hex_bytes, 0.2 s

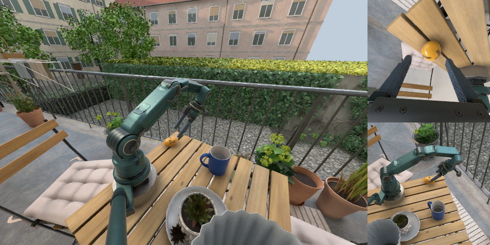R -31 359 520, -55 82 -16, 26 -1 -97, 71. Camera 1129, 0 51 86, 100 0 0

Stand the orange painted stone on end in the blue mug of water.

80D7FA83A70E7B56B21CD
